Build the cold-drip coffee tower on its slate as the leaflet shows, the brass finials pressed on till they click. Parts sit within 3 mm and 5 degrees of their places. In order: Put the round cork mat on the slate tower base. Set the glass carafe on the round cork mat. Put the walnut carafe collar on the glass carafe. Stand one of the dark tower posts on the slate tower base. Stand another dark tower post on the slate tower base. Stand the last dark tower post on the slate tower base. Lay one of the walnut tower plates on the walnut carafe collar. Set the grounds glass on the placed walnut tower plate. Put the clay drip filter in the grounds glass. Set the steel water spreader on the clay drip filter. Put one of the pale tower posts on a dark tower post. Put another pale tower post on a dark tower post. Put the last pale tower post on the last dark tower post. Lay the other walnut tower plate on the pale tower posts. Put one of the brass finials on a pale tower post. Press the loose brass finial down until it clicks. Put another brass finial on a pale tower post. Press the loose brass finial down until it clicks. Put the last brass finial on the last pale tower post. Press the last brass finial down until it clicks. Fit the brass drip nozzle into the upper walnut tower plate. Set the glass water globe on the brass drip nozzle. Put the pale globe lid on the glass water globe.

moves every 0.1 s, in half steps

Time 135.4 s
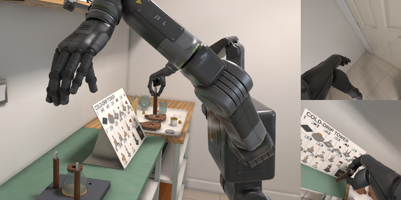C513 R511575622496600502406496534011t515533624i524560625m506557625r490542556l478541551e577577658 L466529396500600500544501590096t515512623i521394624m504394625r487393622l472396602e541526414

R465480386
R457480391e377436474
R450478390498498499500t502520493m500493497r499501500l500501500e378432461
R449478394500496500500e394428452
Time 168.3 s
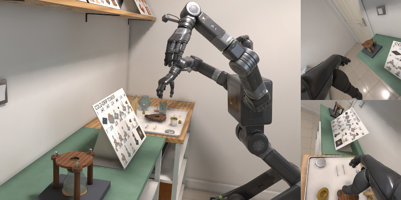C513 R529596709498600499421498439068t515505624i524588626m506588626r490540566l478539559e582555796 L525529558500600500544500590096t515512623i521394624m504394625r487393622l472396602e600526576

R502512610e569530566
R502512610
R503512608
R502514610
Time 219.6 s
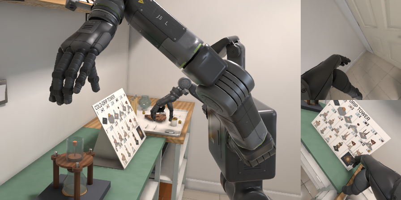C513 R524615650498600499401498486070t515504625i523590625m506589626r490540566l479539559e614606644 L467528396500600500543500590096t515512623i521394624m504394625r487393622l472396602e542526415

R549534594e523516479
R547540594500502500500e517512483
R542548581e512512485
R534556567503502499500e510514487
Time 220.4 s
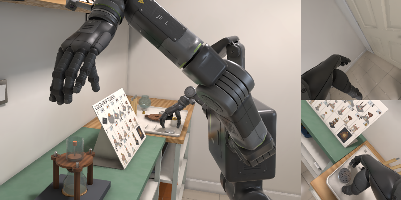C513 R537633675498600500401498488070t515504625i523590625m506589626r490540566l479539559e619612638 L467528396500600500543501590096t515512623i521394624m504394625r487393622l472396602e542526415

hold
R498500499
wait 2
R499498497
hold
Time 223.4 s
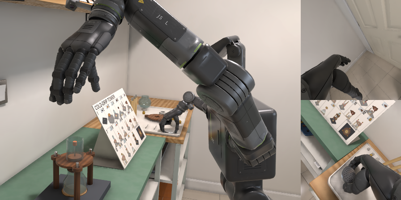C513 R536640675498600499401498488054t515511625i523580625m506579626r490540566l479539559e619614636 L467528396500600500543501590096t515512623i521394624m504394625r487393622l472396602e542526415

Ri500501500m500495500
Rt500505500i500498500m500498499
Rt501513499i499494500m500497499r500500497l500500498
Rt501518498i499492499m500495498
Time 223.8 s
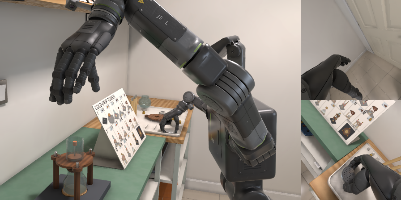C513 R536640675498600499401498488052t515512624i524579626m506578625r490540564l479539558e619614636 L467528396500600500543500590096t515512623i521394624m504394625r487393622l472396602e542526415

R499492497t501515498r500500497l501500497
R499482497t501516498i500491499m500492498r500500497
R499460497l501501497
R496436494r500500497
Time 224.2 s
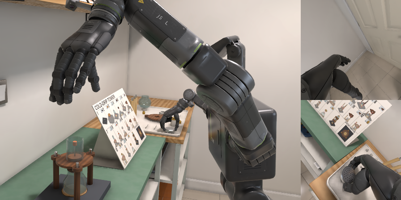C513 R536635675498600499401498488051t515512624i524579625m506577625r490540561l479540555e619613637 L467528396500600500543501590096t515512623i521394624m504394625r487393622l472396602e542526415

R488420476e491480518
R476414452r500501497l500500498e486480520
R465422430e484482519
R455436416e484482519
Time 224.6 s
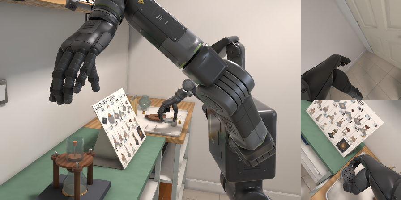C513 R531619664498600500401498488051t515512624i524579625m506577625r490541558l479540553e617608641 L467528396500600500543501590096t515512623i521394624m504394625r487393622l472396602e542526415

R453450406r500501498l500501498e479482520
R450460403e474484522
R449466401e468478526
R449470401r499501499l500501499e461474530
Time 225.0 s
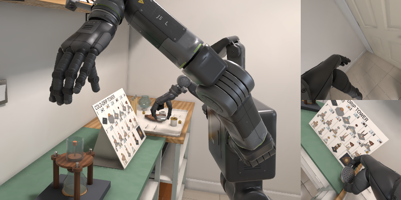C513 R520611644499600500401499488051t515512624i524579625m506577625r490542556l478541551e611604646 L467529396500600500543500590096t515512623i521394624m504394625r487393622l472396602e542526415

R449472399e455468532
R449474401e444462534
R449474399e432454536
R449474399e418450535
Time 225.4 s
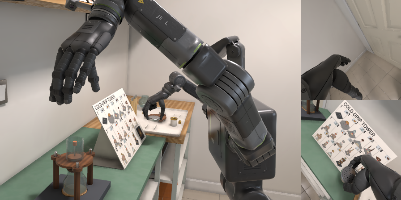C513 R510606624499600500401499488051t515512624i524579625m506577625r490542556l478542551e600596653 L467528396500600500543501590096t515512623i521394624m504394625r487393622l472396602e542526415

R449472399
R449474401
R449474401
R449474399
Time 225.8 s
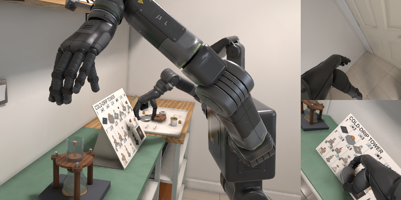C513 R499601603499600500401499488051t515512624i524579625m506577625r490542556l478542551e579582659 L467529396500600500543501590096t515512623i521394624m504394625r487393622l472396602e542526415

R450474401
R450474401
R449472399e380420466
R449472399e385420453
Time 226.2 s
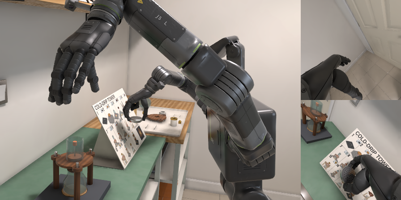C513 R488596583499600500401499488051t515512624i524579625m506577625r490542556l478542551e554566655 L467529396500600500543501590096t515512623i521394624m504394625r487393622l472396602e542526415

R450472401
R450474401
R450474401
R450472401
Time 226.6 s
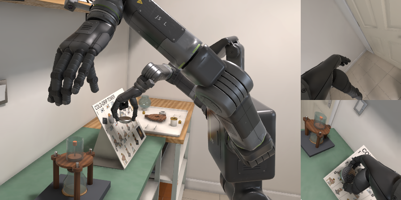C513 R477591562499600499401499488051t515512624i524579625m506577625r490542556l478542551e533553642 L466529396500600500543500590096t515512623i521394624m504394625r487393622l472396602e542526415

R451472399e422450414
R451472399
R452472404
R450474403
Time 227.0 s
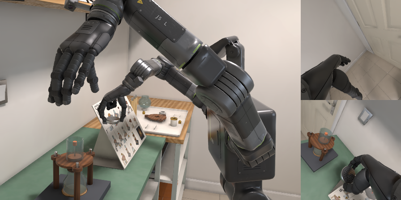C513 R467586541499600499401499488051t515512624i524579625m506577625r490542556l478542551e517544624 L467529396500600500543500590096t515512623i521394624m504394625r487393622l472396602e542526415

R450474403e451472399
R450474403
R452472404
R452472404
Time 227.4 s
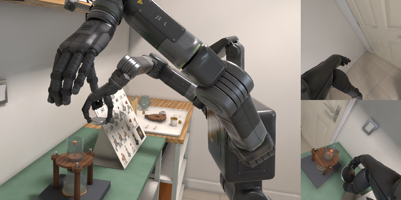C513 R456581521499600499401499488051t515512624i524579625m506577625r490542556l478542551e508539603 L467529396500600500543500590096t515512623i521394624m504394625r487393622l472396602e542526415

R450476403
R450480403e480498385
R452492408e484506386
R457508419e489516401
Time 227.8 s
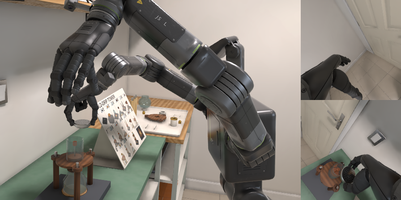C513 R446579500500600499401500488051t515512624i524579625m506577625r490542556l478542551e503539579 L467529396500600500543500590096t515512623i521394624m504394625r487393622l472396602e542526415

R469524443
R483530472
R493526495
R499516504
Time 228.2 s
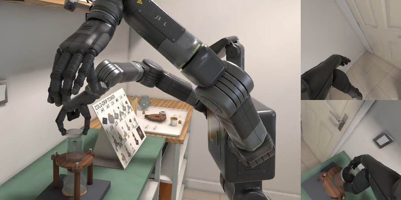C513 R442585494499600499401499488051t515512624i524579625m506577625r490542556l478542551e502543570 L466529396500600500543500590096t515512623i521394624m504394625r487393622l472396602e542526415

hold
R501500503
R502498501
hold
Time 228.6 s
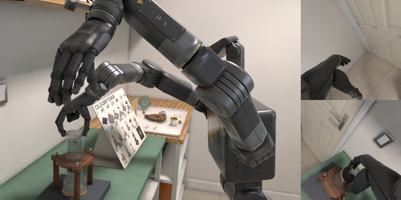C513 R442585494499600499401499488051t515512624i524579625m506577625r490542556l478542551e501544570 L467529396500600500543500590096t515512623i521394624m504394625r487393622l472396602e542526415

hold
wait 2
R504496506
R506496507
R504496506
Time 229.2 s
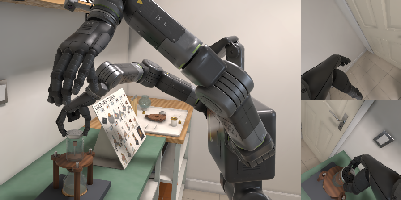C513 R443585495499600499401499488051t515512624i524579625m506577625r490542556l478542551e502544571 L467529396500600500543500590096t515512623i521394624m504394625r487393622l472396602e542526415

hold
hold
hold
R504498501502500501500
hold
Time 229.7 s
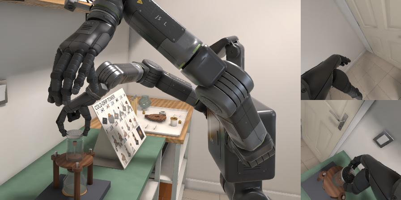C513 R443585495499600500401499488051t515512624i524579625m506577625r490542556l478542551e502544571 L466529396500600500543500590096t515512623i521394624m504394625r487393622l472396602e542526415

hold
hold
R503500503
R502504505498500499500
R502506505i498491499r500501500
